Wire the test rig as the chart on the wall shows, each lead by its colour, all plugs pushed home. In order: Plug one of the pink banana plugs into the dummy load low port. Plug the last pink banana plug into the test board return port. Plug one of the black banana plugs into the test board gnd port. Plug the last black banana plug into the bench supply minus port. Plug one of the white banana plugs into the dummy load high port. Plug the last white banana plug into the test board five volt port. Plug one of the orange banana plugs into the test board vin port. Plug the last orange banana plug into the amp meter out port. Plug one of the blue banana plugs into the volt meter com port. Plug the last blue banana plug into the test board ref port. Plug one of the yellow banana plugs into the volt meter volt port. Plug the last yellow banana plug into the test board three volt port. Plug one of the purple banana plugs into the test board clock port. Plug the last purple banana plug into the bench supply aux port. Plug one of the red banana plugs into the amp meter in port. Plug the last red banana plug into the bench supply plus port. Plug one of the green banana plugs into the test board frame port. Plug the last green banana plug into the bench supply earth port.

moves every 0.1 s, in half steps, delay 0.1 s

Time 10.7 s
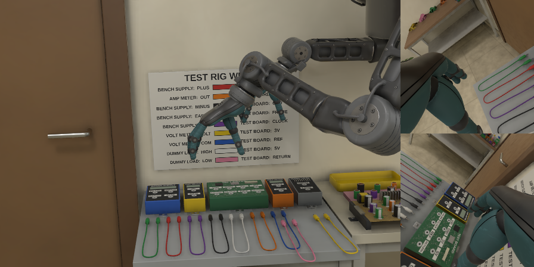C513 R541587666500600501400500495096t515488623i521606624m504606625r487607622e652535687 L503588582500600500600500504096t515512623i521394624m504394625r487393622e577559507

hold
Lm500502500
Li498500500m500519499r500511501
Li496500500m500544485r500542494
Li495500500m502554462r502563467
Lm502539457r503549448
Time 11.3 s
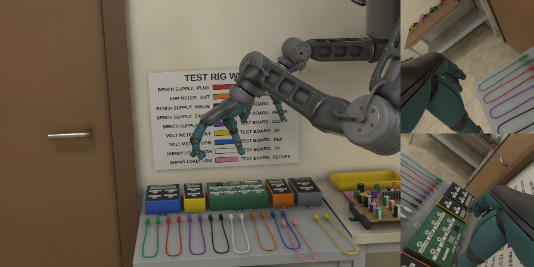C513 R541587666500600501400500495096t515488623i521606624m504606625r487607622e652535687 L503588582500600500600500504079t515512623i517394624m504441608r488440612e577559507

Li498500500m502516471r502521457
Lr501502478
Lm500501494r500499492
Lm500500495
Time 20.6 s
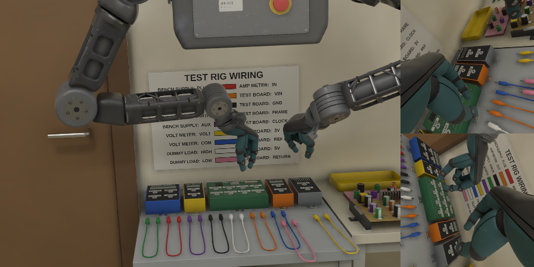C513 R559598603520582553424478562013t515527624i515566625m506544574r490540566e646519547 L529612623500600500427500431006t515469625i515439625m506456574r490460566e420557589

R503504447519470484500e532502554 L552516474500528500500
R503506447517470482500e523506547 L552516474498528500500
R501508449517470482500e515508539 L552516476498528500500
R498516450517468482500e507508522 L551518478500528498500
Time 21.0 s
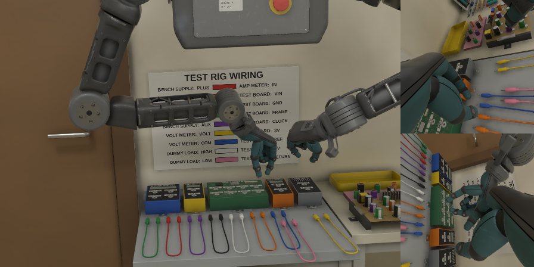C513 R559598594517574566412481544013t515527624i515566625m506544574r490540566e651519557 L538615619500600500416500446006t515469625i515439625m506456574r490460566e427560594

R495522455519468484500 L552520476500526498500
R490534466519468484500 L549526479500526500500
R487542480517470484500 L544532482500528500500e538506537
R486548492517470482500 L536542489500528500500e531502541
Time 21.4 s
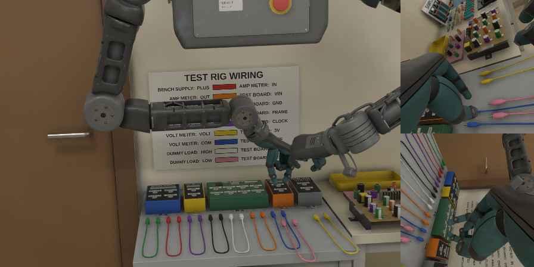C513 R557604587508562578403488520013t515527624i515566625m506544574r490540566e650523558 L549620614500600501407500463006t515469625i515439625m506456574r490460566e435562600

R486548498519470482500 L526550494498528500500
R489550501517470484500 L516556500498528500500
R493550504514474485500 L507556506500526500500
R498544508508484492500 L500550506500522500500
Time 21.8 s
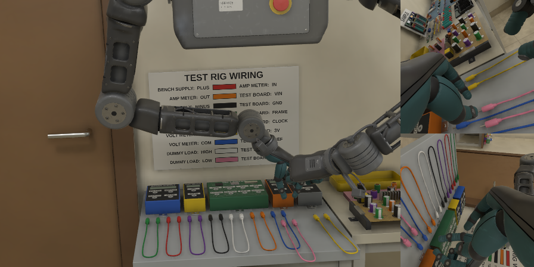C513 R554614587498551586400499498013t515527624i515566625m506544574r490540566e647528559 L552632614499600501401500483006t515469625i515439625m506456574r490460566e441562608

R499532506 L501540504498518500500
R499518504 L501522504499510498500
hold
L498500500500500500500
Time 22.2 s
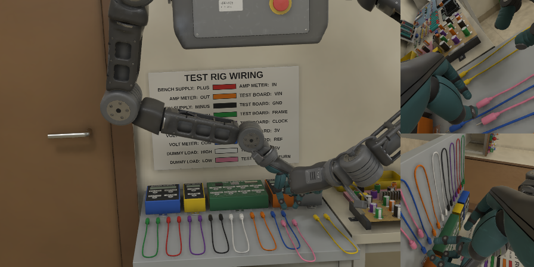C513 R554619588496550587400500496013t515527624i515566625m506544574r490540566e645531559 L552637615500600500400500491006t515469625i515439625m506456574r490460566e442561612

hold
hold
L514522495500504500500
L526544494500506500500
R502500500 L524548496
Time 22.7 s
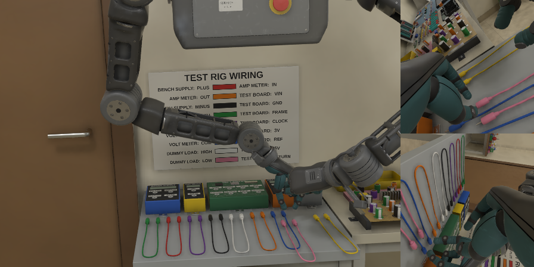C513 R554619588496550586400500496013t515527624i515566625m506544574r490540566e645531559 L554640614500600500400500493006t515469625i515439625m506456574r490460566e446561612

L509538498500502500500
L498526500
L498516500
L500508500
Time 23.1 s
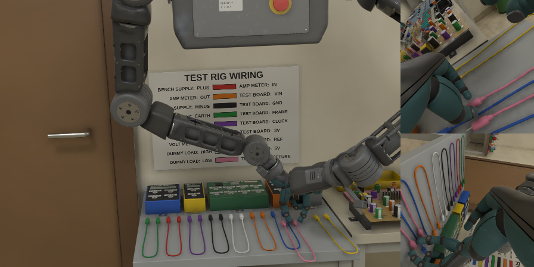C513 R554619588496550586400500496013t515527624i515566625m506544574r490540566e645531559 L556647614500600500400500494006t515469625i515439625m506456574r490460566e450562612

hold
hold
Lt500493500i501505500
hold
Lt500497499i500506500
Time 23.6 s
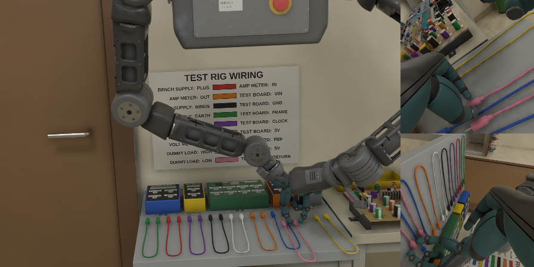C513 R554619588496550586400500496013t515527624i515566625m506544574r490540566e645531559 L556647614500600500400500494005t515469625i516441626m506456574r490460566e450562612

Li500505500
Li500506500
Lt500494499i500503499
Lt501489498i501506497m500500498r500500498
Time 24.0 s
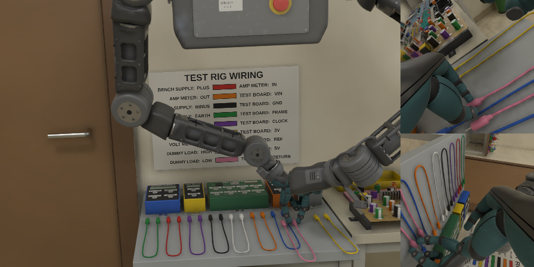C513 R554619588496550586400500496013t515527624i515566625m506544574r490540566e645531559 L556647614500600500400500494003t515469625i516446626m506456574r490460566e450562612

Lt501485496i502510496m500500497r500500497
R501500502 L498498500t501488497i501507497m500500497r500500497
R505502505 L500484500i501506498m500500497r500500497
R506504510 L502468500492500498500m500500497r500500497
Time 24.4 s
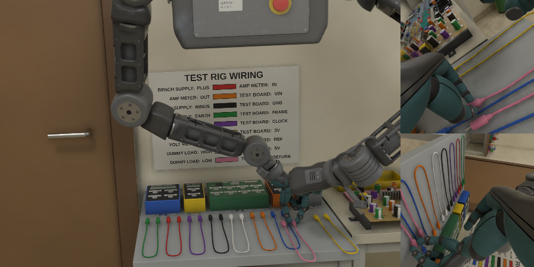C513 R554619589496550586400500496013t515527624i515566625m506544574r490540566e645531560 L556647614500600500400500494001t514467625i516446625m506456571r490460563e449562612

R505506514 L500458500478500498500m500500497r500500497
R502506515 L500454500468500498500e493472558
R505506514 L501454496463502499500m500500498r500499499
R505506512 L500458492461502498500
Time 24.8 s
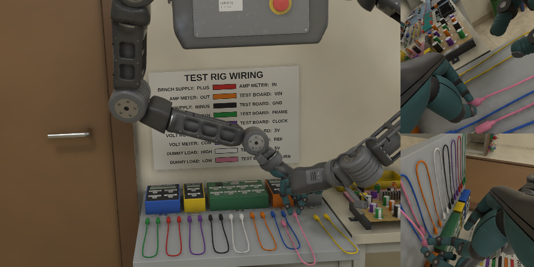C513 R555620591496550586400500496013t515527624i515566625m506544574r490540566e646531561 L556638613501599484400500494000t514466625i516446626m506456568r490459560e447557622

R505508512 L501460490459502498500
R503506511 L501462490461500498500
R503506511 L502466490466500497500
R502504507 L502474490474500497500
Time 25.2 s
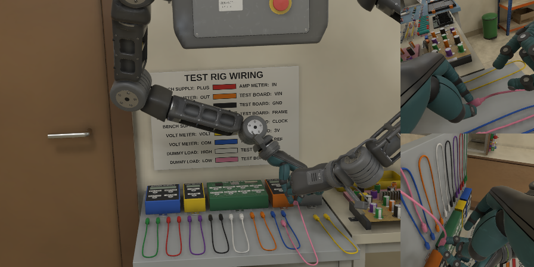C513 R556621594496550586400500496013t515527624i515566625m506544574r490540566e646532562 L556630610502591458400500495000t514466625i516446626m506456567r490459560e447554628

R501502502
hold
hold
hold
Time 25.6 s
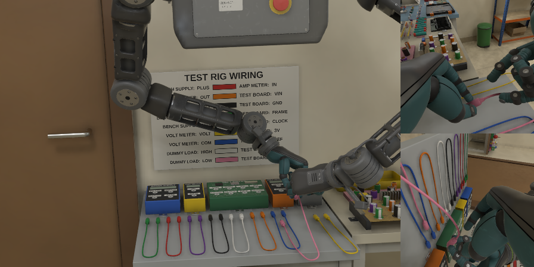C513 R556622594496550586400500496013t515527624i515566625m506544574r490540566e646532562 L556627609502587450400500496000t514466625i516446626m506456567r490459560e447553628

R495516526t500503500i500499500
R492532547t500505500i500497500
R491526541t500505500i500496500
R496510515t500504500i500496500
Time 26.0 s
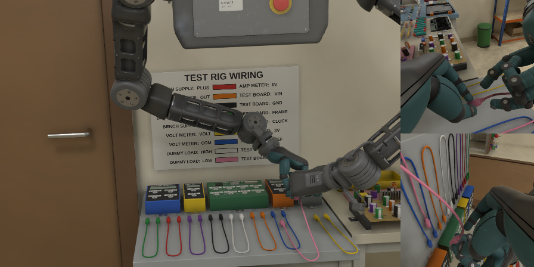C513 R555626601496550587400500496009t515531624i516565625m506544574r490540566e644535564 L556627609502587450400500496000t514466625i516446626m506456567r490459560e447554628

Rt500504500i500496500
Rt499504500i500496500
Rt499504500i500496500
Rt500504500i501496500
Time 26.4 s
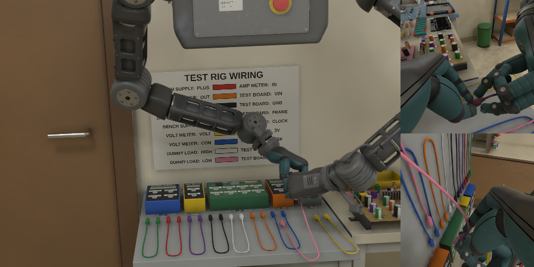C513 R555626601496550586400500496001t515535624i516560625m506544574r490540566e644535564 L556627609502587450400500496000t514466625i516446626m506456567r490459560e447554628

Rt500505500i500496500
Rt500499500i500496500
Rt500503499i500498499
Rt501507497i501494497m500500498r500501498
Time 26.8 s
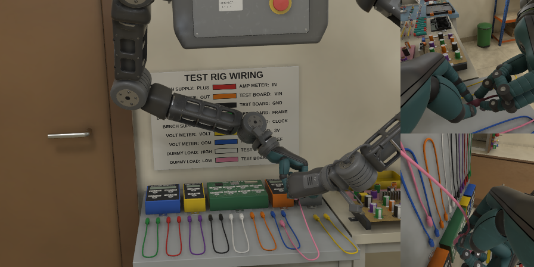C513 R555626601496550586400500496000t515536625i516556626m506544574r490540566e644535564 L556627609502587450400500496000t514466625i516445626m506456567r490459560e447554628

Rt501509497m500500497r500500497
Rm500500497r500500497
Ri501494498m500500497r500500497 Lt502493498i501506498
Rm500500497r500500497 Lt500498499i500502499
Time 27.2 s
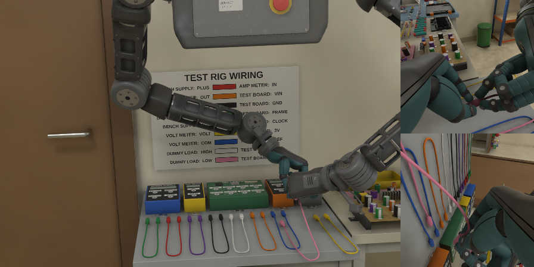C513 R555626601496550586400500496000t515538624i516556625m506544571r490540563e644535564 L556627609502587450400500496000t514466625i516446626m506456567r490459560e447554628

Rm500500497r500500497 L500498500t500501500i500499500
Rm500500497r500501497 Lt500503500i500497500
Lt500504500i499495500
Rm500500497r500501498 Lt501504500i499493500m500500502r500501503
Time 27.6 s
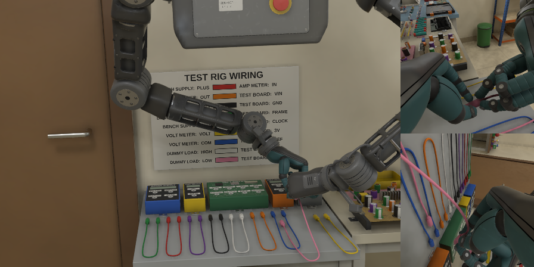C513 R555626601496550586400500496000t515538624i516556625m506544567r490541559e644535564 L556627609502587450400500496005t514469625i516443625m506456567r490459560e447553628

Lt501501500r500501505
Rm500500497r500501498 Lt501498500m500500502r500501505
Li500499500m500500502
Lm500500502
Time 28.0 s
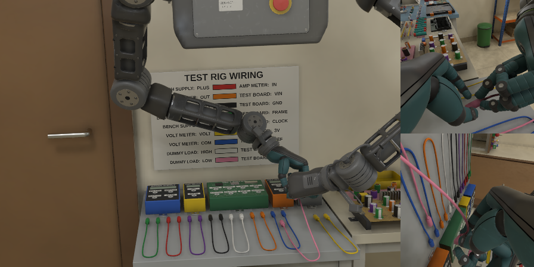C513 R555626601496550586400500496000t515538624i516556625m506544565r490542557e644535564 L556627609502587450400500496008t515470625i515438626m506456569r490460565e447553628

R501498496 Lm500500502r500500501
R501486480492508500500 Lm500500502
R503474464483516502500 L498502501504500501500m500500502
R508472461479518501500 L488512505518500503500m500500502
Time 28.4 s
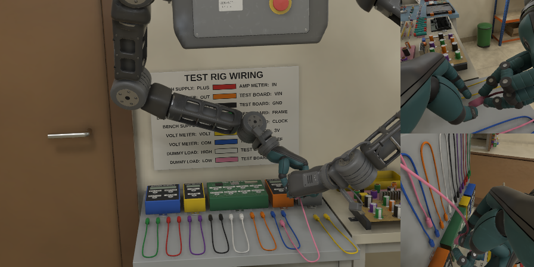C513 R555623597501555583400499501000t515538624i516556625m506544564r490542556e645533561 L556627609502587451400500496007t515469625i516438626m506456572r490460566e447553628

R514474471481516501500 L481520510531500502500m500500502
R520474480483516502500 L477522511535498501500
R524474486485516502500 L477522511537498501500
R529476491485516502500 L477522511536498503500
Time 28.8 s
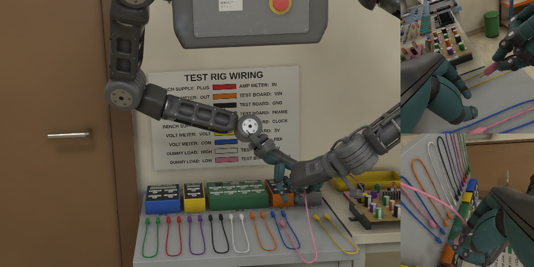C513 R559618592509566575401499513000t515538624i516556625m506544564r490542556e648526559 L552632612501596473400500495007t515469625i516438626m506456574r490460566e442554625

R533478498485516500500 L479522511536498503500
R531480502485514500500 L481522511534498503500
R527484501487512501500 L483518508531500502500
R516490502 L488512505518500501500
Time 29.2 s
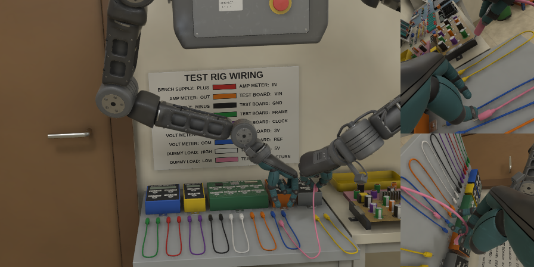C513 R566615592516573566403500523000t515538624i516556625m506544564r490542556e652520561 L548636615500600497400500494007t515469625i516438626m506456574r490460566e438557617

hold
R500500500500500500500
hold
hold
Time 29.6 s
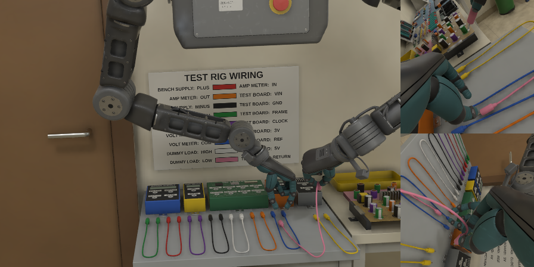C513 R567614592517574565403501524000t515538624i516556625m506544564r490542556e653520562 L547637615500600500400500493007t515469625i516438626m506456574r490460566e438558616

L500504500
L497524495
L495544488
L497546489
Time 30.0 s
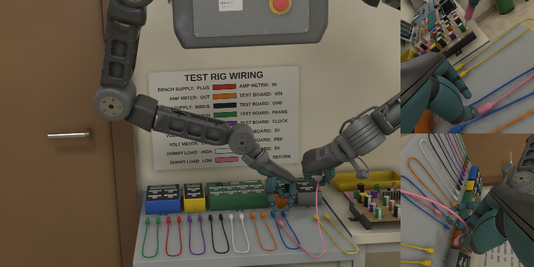C513 R567614592517574565403501524000t515538624i516556625m506544564r490542556e653520562 L547642614500600500400500494007t515469625i516438626m506456574r490460566e439559614

L499538496
L500526502502500500500
L500516502
L500508500
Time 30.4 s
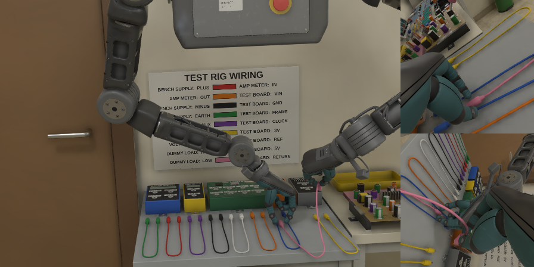C513 R567614592517574565403501524000t515538624i516556625m506544564r490542556e653520562 L546648614500600500400500494007t515469625i516438625m506456574r490460566e441560613

hold
hold
Lt500494500i500504500
hold
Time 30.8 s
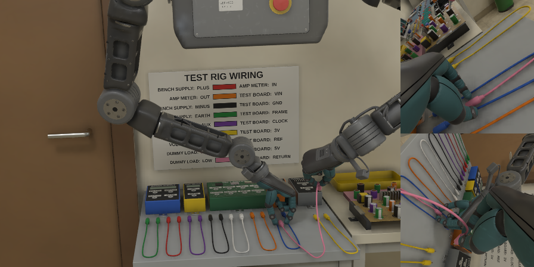C513 R567614592517574565403501524000t515538624i516556625m506544564r490542556e653520562 L547648614500600500400500494005t515468625i516439625m506456574r490460566e441560613

Lt500494500i500505500
Lt500496500i501505500
Lt500495499i501505499
Lt501489497i502510497m500500498r500500498
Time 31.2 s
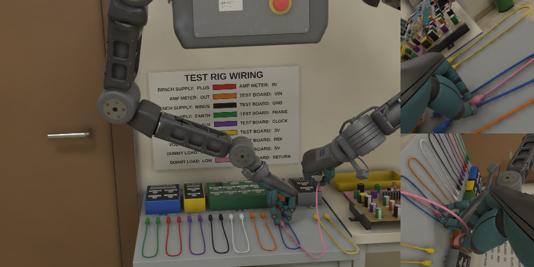C513 R567614592517574565403501524000t515538624i516556625m506544564r490542556e653520562 L547648614500600500400500494001t515465625i516442626m506456574r490460566e441560613

R500500502498500501500 L498502500t501486496i502513496m500500497r500500497
R502498515495502503500 L498496500m500500497r500500497
R504496534491502504500 L499486498t501487496m500500497r500500497
R506496557482504506500 L499472496t501486496m500500497r500500497e489494510
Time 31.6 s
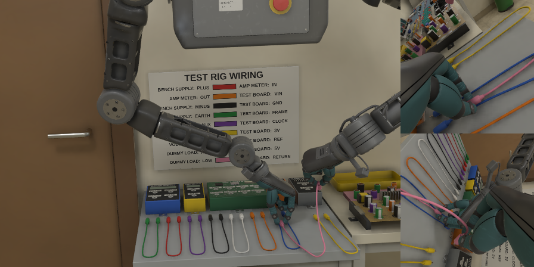C513 R567614595516576562403500525000t515538624i516556625m506544564r490542556e654519564 L546646613500600500400500494000t515463625i516442626m506456571r490460562e440560613

R509494579475504508500 L501460496498500500500m500500497r500500497e486490515
R510492598471506509500 L500452498490502499500e485486525
R510490604466506510500 L500448498482502499500m500500497r500499497e487480534
R509490601468506512500 L500448498478500498500e490478541
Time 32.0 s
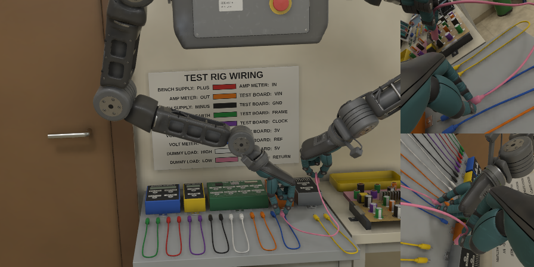C513 R569613615512590542404499529000t515538624i516556625m506544564r490542556e658516575 L546635612500600492400500494000t515463625i516442626m507456567r490459558e437557617

R509490595470506511500 L500452498476500498500e492476539
R509494587471506509500 L499456498475500500500m500500497r500499498
R508494583471506509500 L498458501478502498500
R510496581473506510500 L498460501480502499500
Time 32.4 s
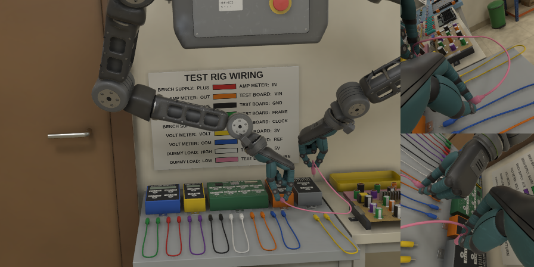C513 R571612633507597523405499532000t515538624i516556625m506544564r490542556e660514589 L546626612501597476400500495000t515463625i516442626m507456564r490458556e436552625

R509498577475506510500 L495462503480500499500
R508504574475506510500 L492466508480500499500
R506508574475506508500 L486468515482500499500
R505520569480504507500 L480474520480502499500
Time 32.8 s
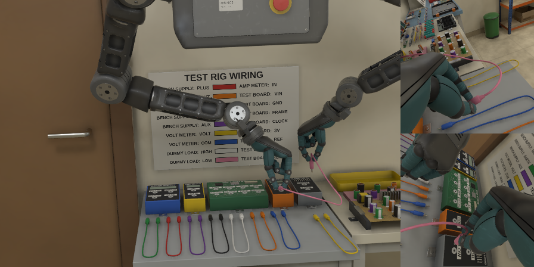C513 R572613648502600506407500536000t515538624i516556625m506544564r490542556e659514600 L544619613502593462400500495000t515463625i516442626m507456563r490458556e433548630

R504544557484502506500 L475484526478502498500
R501558537491502504500 L474492528480500499500
R499550520 L478496523485500500500e489486512
R501532504 L486500513490500499500e494492507
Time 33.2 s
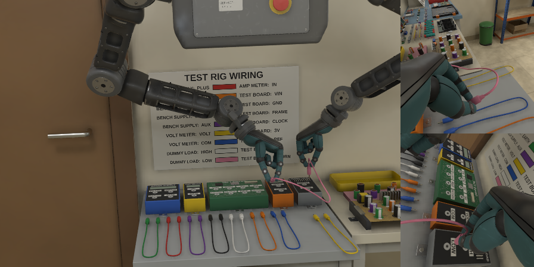C513 R572623655500600500407500537000t515538624i516556625m506544564r490542556e655521607 L539617617502588452400500495000t515463625i516442626m507456563r490458556e430544634

R502514500
hold
hold
hold
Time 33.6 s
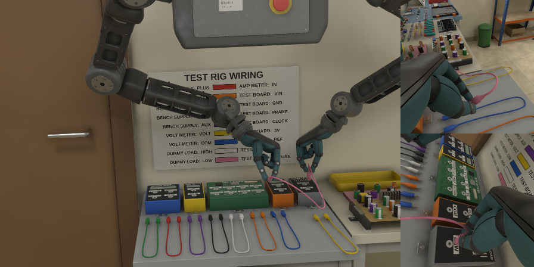C513 R572625655500600500407500537000t515538624i516556625m506544564r490542556e655522608 L539617618502587450400500496000t515463625i516442626m507456563r490458556e430544634

hold
R499506496495500503500
R498514493492500506500
R496516499
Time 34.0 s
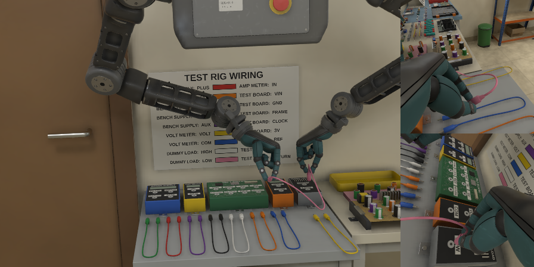C513 R572626654498600498407499537000t515538624i516556625m506544564r490542556e654522608 L539617618502587450400500496000t515463625i516442626m507456563r490458556e430544634

R495516503
R495514505
R497512505
hold
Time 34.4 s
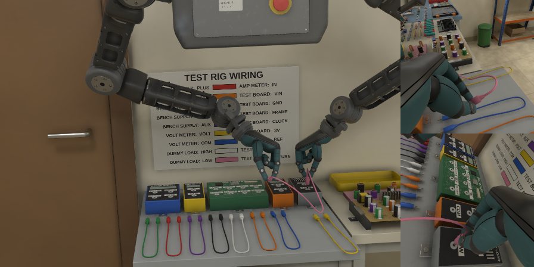C513 R571629655497600497407499537000t515538624i516556625m506544564r490542556e653525610 L539617618502587450400500496000t515463625i516442626m507456563r490458556e430544634

R500502500
hold
hold
hold
hold
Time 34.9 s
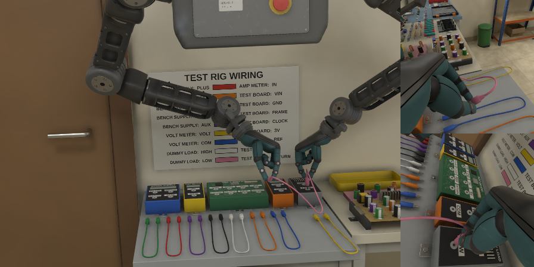C513 R571629655497600497407499537000t515538624i516556625m506544564r490542556e653525610 L539617618502587450400500496000t515463625i516442626m507456563r490458556e430544634

R502506499
R502510499
R503514497
R503516497
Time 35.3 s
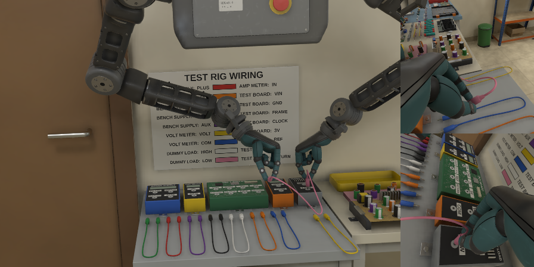C513 R571630655497600497407498537000t515539624i516556625m506544564r490542556e652525610 L539617618502587450400500496000t515463625i516442626m507456563r490458556e430544634

R503514495
R503512495
R504516493
R501516494
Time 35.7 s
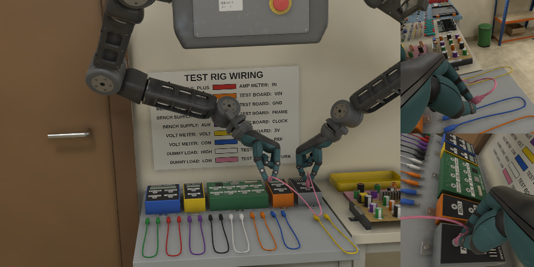C513 R572632655497600497407498537000t515539624i516556625m506544564r490542556e652526610 L539617618502587450400500496000t515463625i516442626m507456563r490458556e430544634

R501516494m500500501r500500501
R501518494
R502518492
R502516492
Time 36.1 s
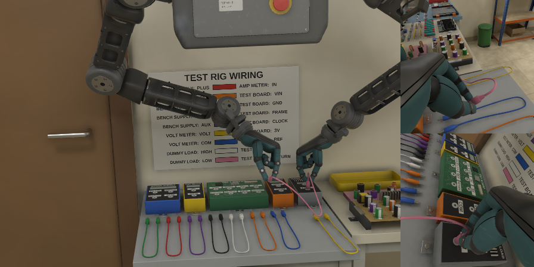C513 R572633655497600497407498537000t515539624i516556625m506544565r490542557e652526610 L539617618502587450400500496000t515463625i516442626m507456563r490458556e430544634

R502516492
R502518492
hold
hold
